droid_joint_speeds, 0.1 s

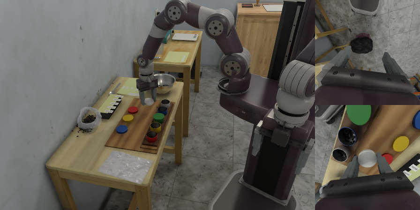R joints 76 28 36 87 0 29 37, 155 -572 76, 0 0 -100, 92 -39 0, 52. L joints -16 4 24 97 0 56 16, 404 90 280, 0 0 -100, 0 100 0, 94. Torso joints 619. Base. Camera 934 162 755, -63 -55 -55, -63 77 -4

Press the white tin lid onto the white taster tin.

[0.21, -0.21, 0.10, 0.25, -0.02, -0.16, 0.76, 0.55, 0.01, 0.00, 0.00, 0.00, 0.00, 0.00, -0.01, 0.00, 0.000, 0.000, 0.000, 0.00]
